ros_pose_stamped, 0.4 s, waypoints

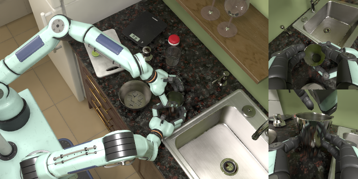R 717 -236 68, 85 46 -26, 47 -88 0, 66, tips 0 -47 176, 15 42 178, -15 40 178. L 724 -233 174, 50 -42 -75, -72 -69 -9, 53, tips 0 39 176, 15 -37 178, -15 -38 178. Camera 150 -746 1533, 28 41 -87, 84 -54 1
right_pose: {position: {x: 0.7167, y: -0.2360, z: 0.0682}, orientation: {x: -0.769, y: -0.194, z: -0.591, w: 0.149}}
right_gripper: {position: 0.0659}
right_thumb: {thumb_x: 0.0000, thumb_y: -0.0474, thumb_z: 0.1763}
right_index: {index_x: 0.0152, index_y: 0.0423, index_z: 0.1780}
right_middle: {middle_x: -0.0152, middle_y: 0.0396, middle_z: 0.1780}
left_pose: {position: {x: 0.7236, y: -0.2326, z: 0.1737}, orientation: {x: 0.855, y: -0.383, z: 0.337, w: 0.098}}
left_gripper: {position: 0.0535}
left_thumb: {thumb_x: 0.0000, thumb_y: 0.0386, thumb_z: 0.1763}
left_index: {index_x: 0.0152, index_y: -0.0369, index_z: 0.1777}
left_middle: {middle_x: -0.0152, middle_y: -0.0379, middle_z: 0.1781}

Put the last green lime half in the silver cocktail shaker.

right_pose: {position: {x: 0.7168, y: -0.2359, z: 0.0682}, orientation: {x: -0.769, y: -0.194, z: -0.590, w: 0.149}}
right_gripper: {position: 0.0509}
right_thumb: {thumb_x: 0.0000, thumb_y: -0.0380, thumb_z: 0.1757}
right_index: {index_x: 0.0152, index_y: 0.0334, index_z: 0.1770}
right_middle: {middle_x: -0.0152, middle_y: 0.0326, middle_z: 0.1765}
left_pose: {position: {x: 0.7077, y: -0.1800, z: 0.2045}, orientation: {x: 0.869, y: -0.355, z: 0.335, w: 0.085}}
left_gripper: {position: 0.0681}
left_thumb: {thumb_x: 0.0000, thumb_y: 0.0456, thumb_z: 0.1763}
left_index: {index_x: 0.0152, index_y: -0.0449, index_z: 0.1777}
left_middle: {middle_x: -0.0152, middle_y: -0.0449, middle_z: 0.1781}
